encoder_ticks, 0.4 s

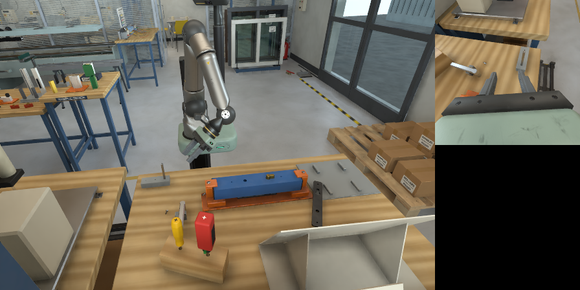R joints -10 11 11 133 -65 62 -41, 423 -47 148, 24 -74 -62, -95 -31 0, 47. Torso joints 481. Base. Camera 1235 -1 716, -83 8 -54, 12 99 -4
1936,2173,2169,3566,1308,2755,1579,47,481,0,0,2048

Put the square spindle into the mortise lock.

2013,2165,2115,3532,1421,2753,1529,47,481,0,0,2048
